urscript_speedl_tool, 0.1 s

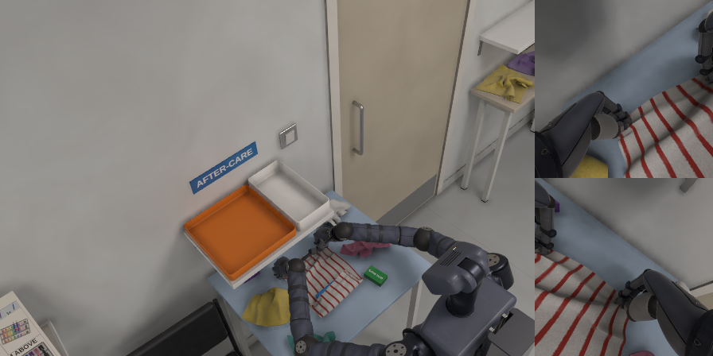R 10 1748 1262, -8 100 -4, -64 -1 77, 0, tips 14 52 119, 23 50 124, 3 56 124, -13 50 121, -27 52 110. L -135 1748 1149, 6 100 7, 63 2 -77, 0, tips 14 -51 122, 22 -56 127, 4 -52 125, -12 -48 122, -28 -49 110. Base. Camera 1763, -9 71 70, 99 13 0

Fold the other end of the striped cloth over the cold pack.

speedl(in_tool([0.000, 0.000, 0.000, 0.00, 0.00, 0.00]), a=5) # right
rq_move(255) # right
set_thumb([0.000, 0.000, 0.000]) # right
set_index([0.000, 0.000, 0.000]) # right
set_middle([0.000, 0.000, 0.000]) # right
set_ring([0.000, 0.000, 0.000]) # right
set_little([0.000, 0.000, 0.000]) # right
speedl(in_tool([0.000, 0.000, 0.000, 0.00, 0.00, 0.00]), a=5) # left
rq_move(255) # left
set_thumb([0.000, 0.000, 0.000]) # left
set_index([0.000, 0.000, 0.000]) # left
set_middle([-0.001, 0.011, -0.002]) # left
set_ring([0.000, 0.000, 0.000]) # left
set_little([0.000, 0.000, 0.000]) # left
set_base([0.000, 0.000, 0.00])
